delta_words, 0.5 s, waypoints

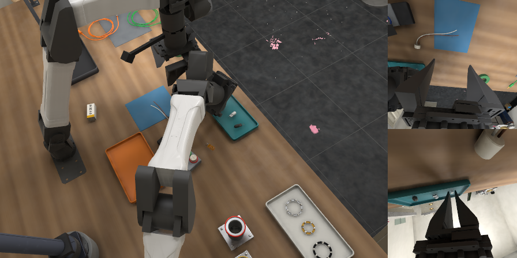R -19 777 576, 40 74 54, -73 -10 68, 12. L -164 689 639, -6 100 -3, -44 0 90, 75. Camera 796, -10 83 55, 99 12 0

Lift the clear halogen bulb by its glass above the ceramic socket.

R right 1 up 1 away 3 tipaway 1 close 8 L right 0
